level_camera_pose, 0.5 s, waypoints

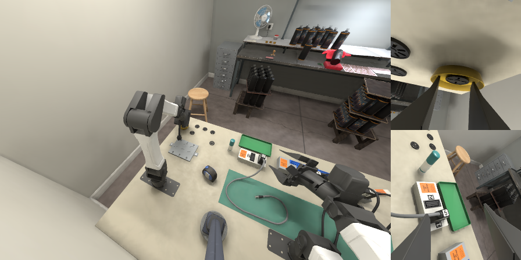R 330 469 269, -24 40 88, 40 -79 47, 75. L -79 627 620, 14 78 61, -97 0 23, 43. Camera 1445, 0 74 68, 100 0 0
R583617317476540588540421547075 L480657405514578561403500523043

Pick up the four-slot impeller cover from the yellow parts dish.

L480657406514578561403499524036
